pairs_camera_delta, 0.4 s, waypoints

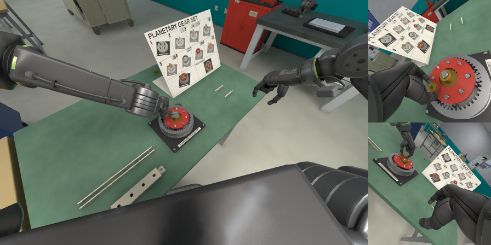R 266 -83 415, 0 54 84, -74 -57 36, 25, tips 12 13 105, 12 66 106, 5 36 62, -9 33 55, -18 33 50. L -76 -33 502, -1 55 84, -15 83 -54, 11, tips 13 -22 104, 12 -55 105, 5 -36 56, -8 -33 51, -18 -33 46. Base. Head -13 57. Camera 485, 0 -54 -84

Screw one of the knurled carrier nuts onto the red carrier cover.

R: position x=+1 y=+0 z=+0 grip=+1 thumb thumb_x=+0 thumb_y=+0 thumb_z=+0 index index_x=+0 index_y=+0 index_z=+0 middle middle_x=+0 middle_y=+1 middle_z=+0 ring ring_x=+0 ring_y=+0 ring_z=+0 little little_x=+0 little_y=+0 little_z=+0 | L: position x=+1 y=+1 z=-1 rotation rx=-0.5 ry=+22.8 rz=+34.7 grip=-11 thumb thumb_x=+1 thumb_y=-15 thumb_z=-5 index index_x=+2 index_y=+14 index_z=-4 middle middle_x=+0 middle_y=-1 middle_z=-3 ring ring_x=+0 ring_y=-1 ring_z=-3 little little_x=+0 little_y=-1 little_z=-3 | base forward=+0 left=+0 turn_left=+0.0 | head pan=+0.2 tilt=-0.1
